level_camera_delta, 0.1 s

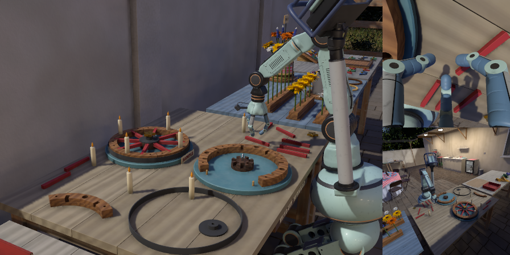R 302 671 1799, -1 100 -1, 56 2 83, 35, tips 0 -27 146, 21 12 145, -21 12 145. Base. Camera 753, 0 34 94, 100 -1 0

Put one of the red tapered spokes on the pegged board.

R519511554501516499505t500499500i503502501m497502501 B500500500
